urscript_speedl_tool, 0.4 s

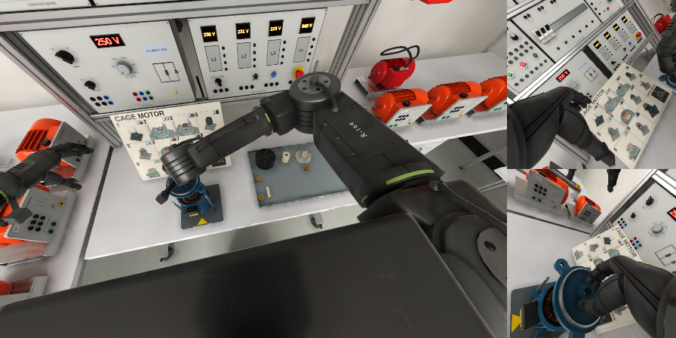R -223 473 234, 1 100 0, -78 1 62, 26, tips 12 19 105, 20 57 105, 5 57 106, -9 36 47, -18 35 43. L -448 384 224, 10 91 41, -20 42 -88, 81, tips 13 10 103, 18 -89 104, 3 -90 105, -11 -90 102, -24 -88 86. Base. Camera 721, 0 87 50, 100 0 0

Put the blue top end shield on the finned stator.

speedl(in_tool([0.000, -0.001, 0.005, 0.00, 0.00, 0.00]), a=5) # right
rq_move(220) # right
set_thumb([0.000, 0.000, 0.000]) # right
set_index([0.000, 0.000, 0.000]) # right
set_middle([0.000, 0.000, 0.000]) # right
set_ring([0.000, 0.000, 0.000]) # right
set_little([0.000, 0.000, 0.000]) # right
speedl(in_tool([0.001, -0.001, 0.000, 0.00, 0.00, 0.00]), a=5) # left
rq_move(0) # left
set_thumb([0.000, 0.000, 0.000]) # left
set_index([0.000, 0.000, 0.000]) # left
set_middle([0.000, 0.000, 0.000]) # left
set_ring([0.000, 0.000, 0.000]) # left
set_little([0.000, 0.000, 0.000]) # left
set_base([0.000, 0.000, 0.000])
